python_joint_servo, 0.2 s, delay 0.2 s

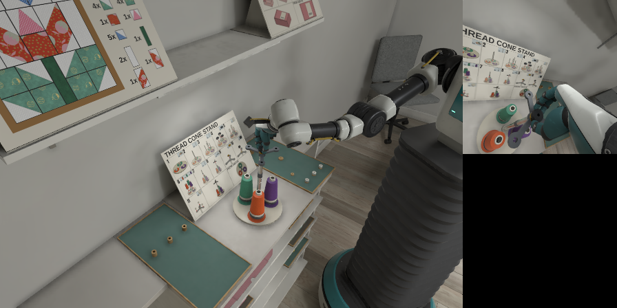R joints 63 -9 38 -42 -107 93, 623 -250 306, 0 -1 -100, -9 -100 1, 20, tips 15 29 124, 24 64 126, 6 64 125, -10 42 56, -22 42 51. Torso joints 458. Base. Camera 1026 529 941, -28 -75 -61, -94 34 1
arm.servo_j([1.108, -0.153, 0.669, -0.740, -1.863, 1.615])
arm.gripper.move(0.020)
arm.move_thumb(0.015, 0.029, 0.124)
arm.move_index(0.024, 0.064, 0.126)
arm.move_middle(0.006, 0.064, 0.125)
arm.move_ring(-0.010, 0.042, 0.056)
arm.move_little(-0.022, 0.042, 0.051)
torso.move(0.458)
base.move(0.000, 0.000, 0.000)

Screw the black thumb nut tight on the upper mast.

arm.servo_j([1.077, -0.155, 0.732, -0.751, -1.848, 1.538])
arm.gripper.move(0.022)
arm.move_thumb(0.014, 0.026, 0.124)
arm.move_index(0.024, 0.066, 0.126)
arm.move_middle(0.006, 0.066, 0.125)
arm.move_ring(-0.010, 0.043, 0.056)
arm.move_little(-0.021, 0.042, 0.051)
